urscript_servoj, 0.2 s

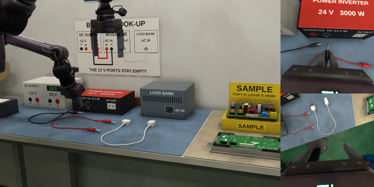R joints -16 136 24 119 -66 38 144, 417 -299 343, 0 0 -100, 0 -100 0, 110. L joints 77 17 -102 79 -61 -37 -23, 589 58 68, 48 9 -87, 18 -98 0, 15. Torso joints 806. Base. Camera -481 -1103 468, 78 58 -23, 59 -81 -4
servoj([-0.2854, 2.3745, 0.4113, 2.0700, -1.1479, 0.6551, 2.5055]) # right
rq_move(0) # right
servoj([1.3432, 0.2968, -1.7874, 1.3742, -1.0579, -0.6460, -0.3931]) # left
rq_move(221) # left
set_torso([0.806])
set_base([0.000, 0.000, 0.0000])

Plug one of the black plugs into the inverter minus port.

servoj([-0.2842, 2.3737, 0.4117, 2.0716, -1.1483, 0.6554, 2.5064]) # right
servoj([1.3154, 0.2655, -1.7885, 1.3038, -1.0446, -0.6601, -0.3687]) # left
rq_move(255) # left
